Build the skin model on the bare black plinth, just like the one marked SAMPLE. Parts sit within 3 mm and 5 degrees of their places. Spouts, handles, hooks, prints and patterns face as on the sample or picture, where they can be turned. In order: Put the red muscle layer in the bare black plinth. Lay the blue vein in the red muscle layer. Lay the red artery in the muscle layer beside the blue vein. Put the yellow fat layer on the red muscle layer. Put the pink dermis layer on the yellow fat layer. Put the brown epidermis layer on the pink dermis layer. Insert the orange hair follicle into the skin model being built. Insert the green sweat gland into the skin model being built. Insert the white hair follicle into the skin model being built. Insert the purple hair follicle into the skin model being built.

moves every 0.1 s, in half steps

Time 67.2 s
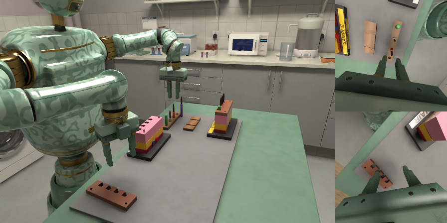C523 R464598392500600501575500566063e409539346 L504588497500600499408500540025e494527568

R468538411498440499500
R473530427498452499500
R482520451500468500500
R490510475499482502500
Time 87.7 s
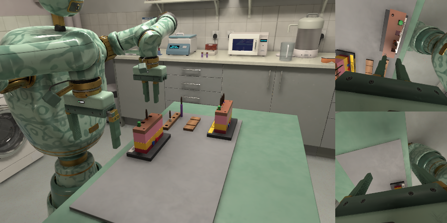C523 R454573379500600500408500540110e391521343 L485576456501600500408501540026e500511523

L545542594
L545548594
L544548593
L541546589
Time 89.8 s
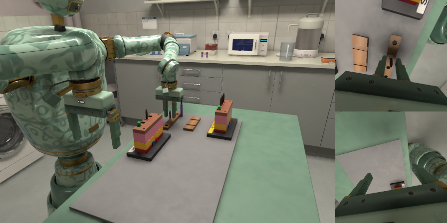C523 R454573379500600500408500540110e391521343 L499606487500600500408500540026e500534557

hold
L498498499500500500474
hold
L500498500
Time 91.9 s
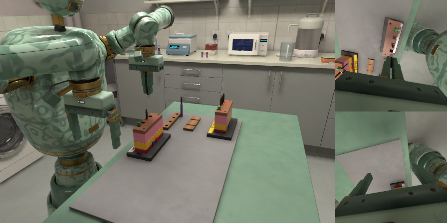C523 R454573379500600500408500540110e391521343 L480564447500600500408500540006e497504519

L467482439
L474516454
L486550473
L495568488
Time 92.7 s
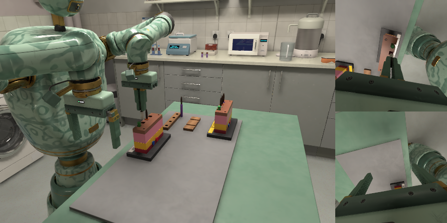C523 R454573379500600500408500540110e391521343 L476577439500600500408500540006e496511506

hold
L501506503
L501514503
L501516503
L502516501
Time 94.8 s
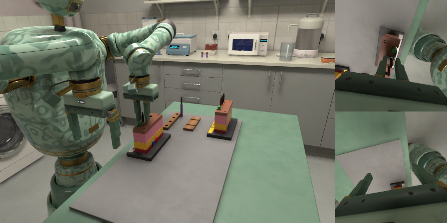C523 R454573379500600500408500540110e391521343 L476587439501600500408501540022e498517505

L499472502
L502450501
L502432505
L514430527
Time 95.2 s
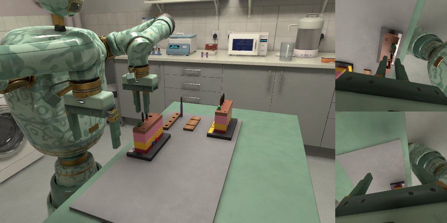C523 R454573379500600500408500540110e391521343 L476577439501600500408501540022e496511507

L529444550500500500503
L542464574
L549484586
L551500592
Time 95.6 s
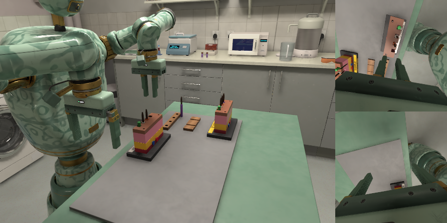C523 R454573379500600500408500540110e391521343 L484569453501600499408501540025e498507524

L553510593
L552520594
L552528594
L551530592
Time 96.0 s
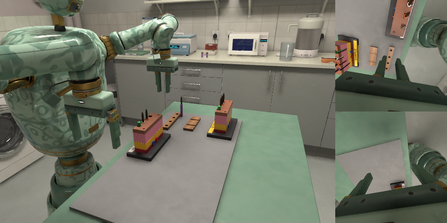C523 R454573379500600500408500540110e391521343 L495573473501600499408501540025e499513545

L549530591
L549530591
L549528591
L547526585
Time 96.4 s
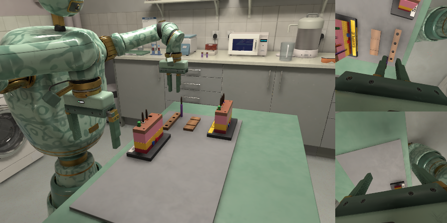C523 R454573379500600500408500540110e391521343 L505578490500600499408501540025e495521564

L540524573
L529518554
L517510533
L508502515
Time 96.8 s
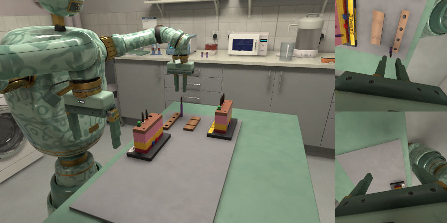C523 R454573379500600500408500540110e391521343 L512583504501600499408501540025e491526573

hold
hold
hold
hold
L498510499
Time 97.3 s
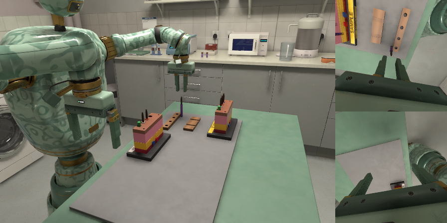C523 R454573379500600500408500540110e391521343 L513583505501600500408501540025e490526573

L498522499
L498536499
L497546501
L499548502
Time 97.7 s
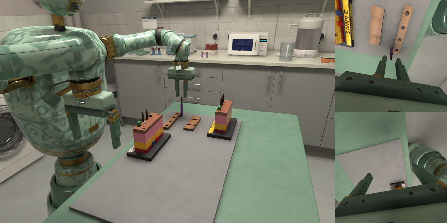C523 R454573379500600500408500540110e391521343 L513590505501600500408501540025e491529573

L499542502
L500528500500500500500
L500514500
L498506499
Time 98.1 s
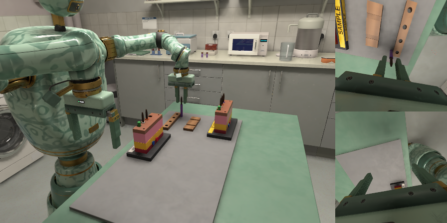C523 R454573379500600500408500540110e391521343 L513597505501600500408501540025e491532573

hold
hold
L499498502500500500475
hold
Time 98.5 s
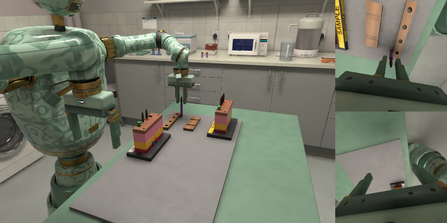C523 R454573379500600500408500540110e391521343 L513597505500600500408501540010e491533573

hold
hold
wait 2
L500484500
L499466497
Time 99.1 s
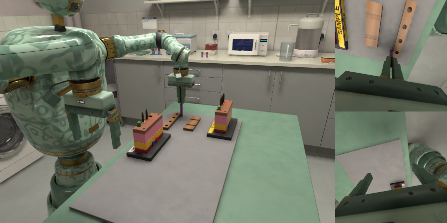C523 R454573379500600500408500540110e391521343 L513596505501600500408501540006e491532573

L492444489
L485426477
L473420455
Re500502500 L459422433e519442447
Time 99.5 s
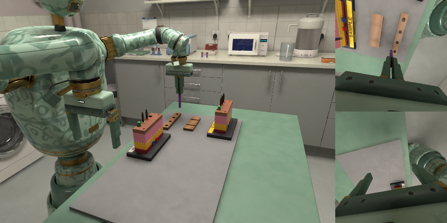C523 R454573379500600500408500540110e391521343 L510582500501600500408501540006e493525570

L451428418e520434432
L450436415499500502500
L446448411
L443462407
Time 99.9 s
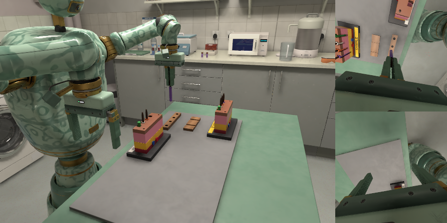C523 R454573379500600500408500540110e391521343 L499568482500600500408500540006e497512553

L442482405
L441498402
L444506406
L448510415
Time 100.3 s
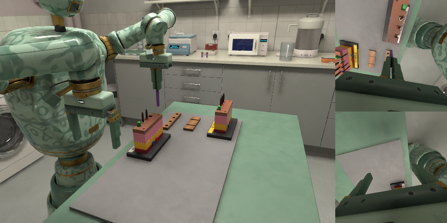C523 R454573379500600500408500540110e391521343 L487566461500600501408500540006e498506532

L460510436
L476506462
L490502484
hold
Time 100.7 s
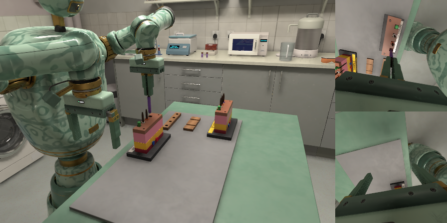C523 R454573379500600500408500540110e391521343 L481568452500600500408500540006e497505521

L500500500
hold
hold
hold
L498506504
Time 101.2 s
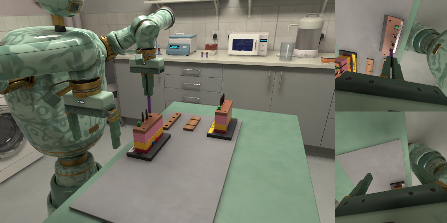C523 R454573379500600500408500540110e391521343 L481568451500600500408500540006e497505521

L500514504
L500518504
L499518502
L500524500499500497500
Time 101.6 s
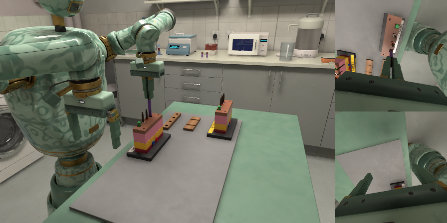C523 R454573379500600500408500540110e391521343 L481572452500600500408500540006e498507521

L500532500
L499542502500500500500
L497546501
L500546500
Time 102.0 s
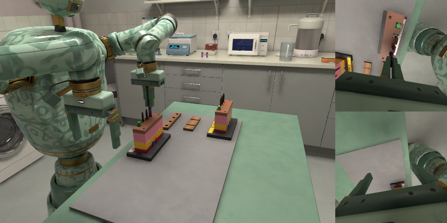C523 R454573379500600500408500540110e391521343 L481580452500600500408501540006e500513520

L500542500
L499530502
L499516502
hold
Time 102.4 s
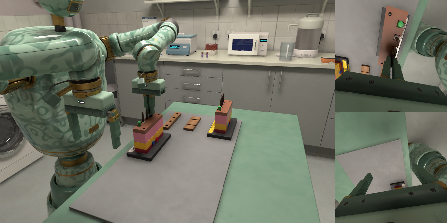C523 R454573379500600500408500540110e391521343 L481587452500600500408501540006e501517519

L500502500
hold
hold
L500500500
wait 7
L500500500500500500516
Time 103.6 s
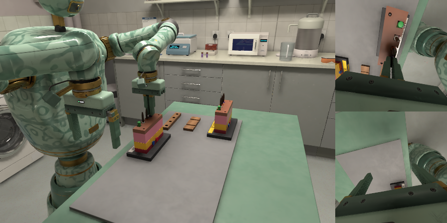C523 R454573379500600500408500540110e391521343 L481587452500600500408500540006e501517519

hold
hold
hold
L497496501
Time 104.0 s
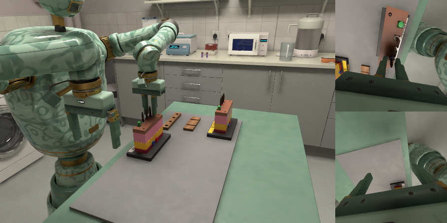C523 R454573379500600500408500540110e391521343 L481587452500600500408500540022e501517519

L497488501
L500476500
L500456500
L500440504
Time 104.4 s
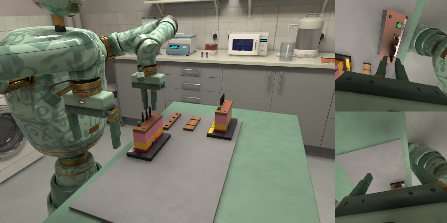C523 R454573379500600500408500540110e391521343 L482580452500600500408501540022e500514520

L498436521
L498438541500500500540
L498440564500500500540
L500446578500500500540
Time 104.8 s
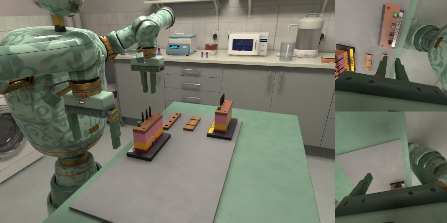C523 R454573379500600500408500540110e391521343 L481567462501600499408501540022e498505530

L501468580500500500540
L499488575502500501540
L500500555502500501540
L499506533502500501540
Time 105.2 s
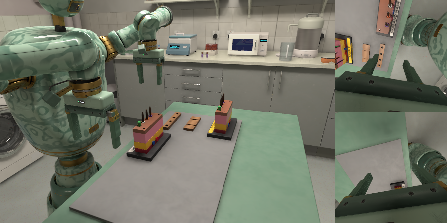C523 R454573379500600500408500540110e391521343 L481564476501600499408501540083e496504546

L499506515502500501540
L498502504502500501512
hold
hold
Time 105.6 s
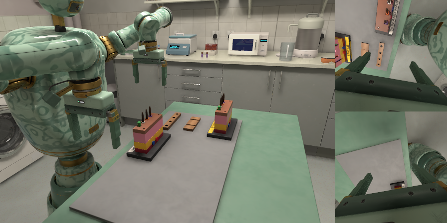C523 R454573379500600500408500540110e391521343 L481565477500600500408500540110e495505547

hold
hold
hold
hold
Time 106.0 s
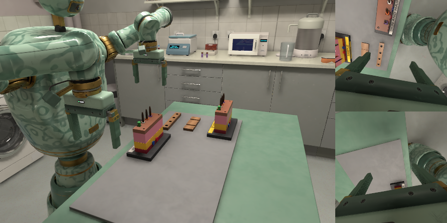C523 R454573379500600500408500540110e391521343 L481565477500600500408500540110e495505547

hold
hold
hold
hold
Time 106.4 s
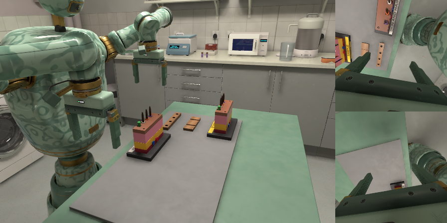C523 R454573379500600500408500540110e391521343 L481565477500600500408500540110e495505547

done
